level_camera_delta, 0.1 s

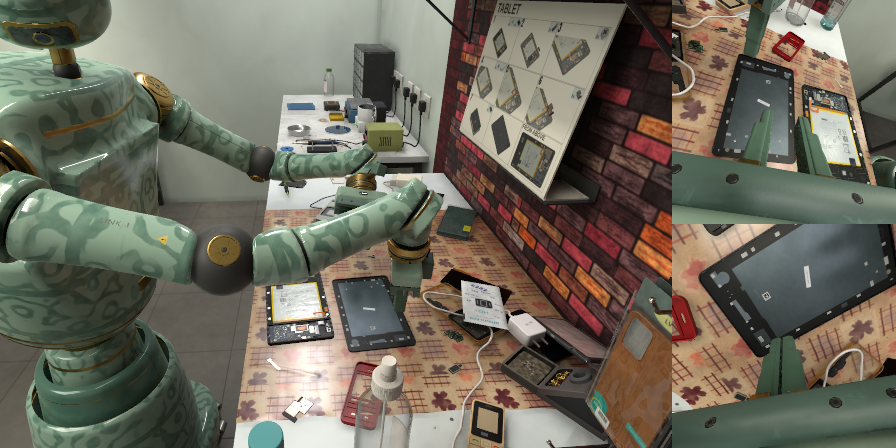R 122 491 594, 0 99 12, 11 -12 99, 1. L 55 451 742, -5 51 -86, -98 -17 -5, 24. Base. Camera 553, 1 48 88, 100 -1 0

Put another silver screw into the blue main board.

R490486513515530517503 L503496490500506489500 B500500500
